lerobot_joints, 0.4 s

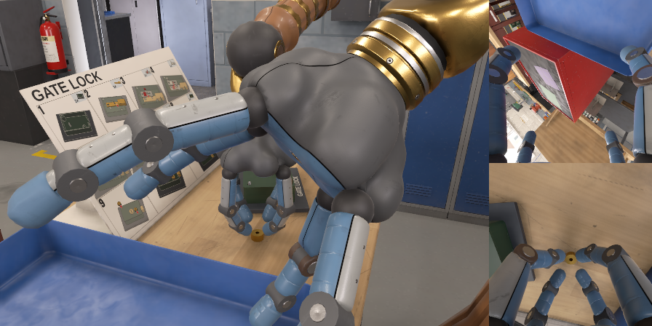R joints 9 43 -90 70 45 -75 19, 566 103 889, 0 0 -100, 66 75 0, 32, tips 0 -25 178, 26 0 179, 0 26 179, -26 0 179. L joints 14 -14 10 121 0 -57 15, 586 482 1090, 69 32 -64, -49 -45 -75, 195, tips 0 110 179, 110 0 179, 0 -110 179, -110 0 179. Torso joints 658. Base. Camera 517 700 1274, 10 -90 -42, -99 -10 -2
{"right_j1.pos": 9.0, "right_j2.pos": 42.7, "right_j3.pos": -90.4, "right_j4.pos": 70.1, "right_j5.pos": 44.5, "right_j6.pos": -75.3, "right_j7.pos": 19.1, "right_grip.pos": 16, "right_thumb_x.pos": 0.0, "right_thumb_y.pos": -25.2, "right_thumb_z.pos": 178.4, "right_index_x.pos": 25.6, "right_index_y.pos": -0.4, "right_index_z.pos": 178.6, "right_middle_x.pos": -0.3, "right_middle_y.pos": 26.1, "right_middle_z.pos": 179.1, "right_ring_x.pos": -25.6, "right_ring_y.pos": 0.3, "right_ring_z.pos": 178.9, "left_j1.pos": 13.6, "left_j2.pos": -14.0, "left_j3.pos": 10.0, "left_j4.pos": 120.8, "left_j5.pos": 0.3, "left_j6.pos": -57.0, "left_j7.pos": 14.5, "left_grip.pos": 100, "left_thumb_x.pos": 0.0, "left_thumb_y.pos": 109.7, "left_thumb_z.pos": 178.8, "left_index_x.pos": 109.8, "left_index_y.pos": 0.0, "left_index_z.pos": 178.8, "left_middle_x.pos": 0.0, "left_middle_y.pos": -109.8, "left_middle_z.pos": 178.8, "left_ring_x.pos": -109.8, "left_ring_y.pos": 0.0, "left_ring_z.pos": 178.8, "t1.pos": 658.2, "forward.pos": 0.0, "left.pos": 0.0, "turn_left.pos": 0.0}

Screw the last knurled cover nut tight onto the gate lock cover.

{"right_j1.pos": 8.2, "right_j2.pos": 41.9, "right_j3.pos": -90.1, "right_j4.pos": 67.6, "right_j5.pos": 44.1, "right_j6.pos": -72.9, "right_j7.pos": 18.1, "right_grip.pos": 16, "right_thumb_x.pos": 0.0, "right_thumb_y.pos": -25.3, "right_thumb_z.pos": 178.4, "right_index_x.pos": 25.7, "right_index_y.pos": -0.4, "right_index_z.pos": 178.6, "right_middle_x.pos": -0.3, "right_middle_y.pos": 26.0, "right_middle_z.pos": 179.2, "right_ring_x.pos": -25.7, "right_ring_y.pos": 0.3, "right_ring_z.pos": 178.9, "left_j1.pos": 13.6, "left_j2.pos": -14.0, "left_j3.pos": 10.0, "left_j4.pos": 120.8, "left_j5.pos": 0.3, "left_j6.pos": -57.0, "left_j7.pos": 14.5, "left_grip.pos": 100, "left_thumb_x.pos": 0.0, "left_thumb_y.pos": 109.8, "left_thumb_z.pos": 178.8, "left_index_x.pos": 109.9, "left_index_y.pos": 0.0, "left_index_z.pos": 178.8, "left_middle_x.pos": 0.0, "left_middle_y.pos": -109.9, "left_middle_z.pos": 178.8, "left_ring_x.pos": -109.9, "left_ring_y.pos": 0.0, "left_ring_z.pos": 178.8, "t1.pos": 658.2, "forward.pos": 0.2, "left.pos": 0.1, "turn_left.pos": 0.0}
